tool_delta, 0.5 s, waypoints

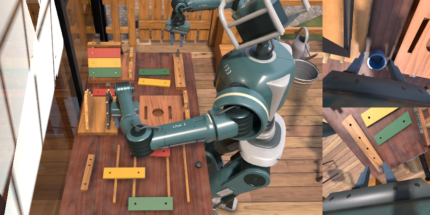R 95 950 1354, 0 100 0, -95 0 32, 38. L -130 1063 910, 0 100 0, 100 0 3, 67. Base. Camera 1098, 1 72 69, 100 -2 0

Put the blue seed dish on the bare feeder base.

R501500500500501499500 L500500500500500500479 B500500500
